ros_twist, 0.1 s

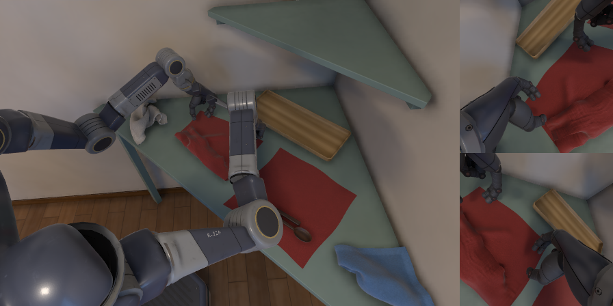R 591 -36 53, -29 0 -96, 94 21 -28, 39, tips 15 20 124, 24 74 125, 6 74 125, -10 40 66, -21 39 59. L 596 157 53, -28 0 -96, -94 22 28, 40, tips 15 -20 124, 24 -74 126, 7 -74 126, -10 -40 66, -22 -39 59. Base. Camera 158 -403 776, 42 42 -81, 66 -75 -5

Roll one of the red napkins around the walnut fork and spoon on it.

right_twist: {linear: {x: 0.061, y: 0.001, z: 0.009}, angular: {x: 0.03, y: -0.47, z: 0.00}}
right_gripper: {position: 0.040}
right_thumb: {thumb_x: 0.000, thumb_y: 0.000, thumb_z: 0.000}
right_index: {index_x: 0.000, index_y: 0.000, index_z: 0.000}
right_middle: {middle_x: 0.000, middle_y: 0.000, middle_z: 0.000}
right_ring: {ring_x: 0.000, ring_y: 0.000, ring_z: 0.000}
right_little: {little_x: 0.000, little_y: 0.000, little_z: 0.000}
left_twist: {linear: {x: 0.060, y: 0.000, z: 0.011}, angular: {x: 0.04, y: -0.44, z: 0.00}}
left_gripper: {position: 0.040}
left_thumb: {thumb_x: 0.000, thumb_y: 0.000, thumb_z: 0.000}
left_index: {index_x: 0.000, index_y: 0.000, index_z: 0.000}
left_middle: {middle_x: 0.000, middle_y: 0.000, middle_z: 0.000}
left_ring: {ring_x: 0.000, ring_y: 0.000, ring_z: 0.000}
left_little: {little_x: 0.000, little_y: 0.000, little_z: 0.000}
cmd_vel: {linear: {x: 0.000, y: 0.000}, angular: {z: 0.00}}
